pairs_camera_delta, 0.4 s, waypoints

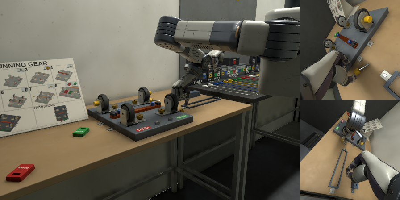R 355 -158 1254, 2 97 25, -88 14 -46, 0, tips 14 37 123, 18 49 125, 6 44 69, -10 41 61, -22 40 55. L 146 16 1079, 7 99 11, 94 -11 32, 20, tips 15 -22 125, 15 -71 126, 6 -43 74, -10 -40 66, -21 -39 59. Base. Camera 1164, -2 -97 -25

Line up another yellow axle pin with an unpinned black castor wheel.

R: position x=+0 y=+0 z=+0 thumb thumb_x=+0 thumb_y=+4 thumb_z=-1 index index_x=+0 index_y=+2 index_z=+0 middle middle_x=+0 middle_y=+0 middle_z=+0 ring ring_x=+1 ring_y=+0 ring_z=+0 little little_x=+1 little_y=-1 little_z=+0 | L: position x=+2 y=+33 z=+8 rotation rx=+0.1 ry=+0.2 rz=+0.0 grip=-1 thumb thumb_x=+0 thumb_y=+0 thumb_z=+0 index index_x=+0 index_y=+0 index_z=+0 middle middle_x=+0 middle_y=+0 middle_z=+0 ring ring_x=+0 ring_y=+0 ring_z=+0 little little_x=+0 little_y=+0 little_z=+0 | base forward=+0 left=+0 turn_left=+0.0
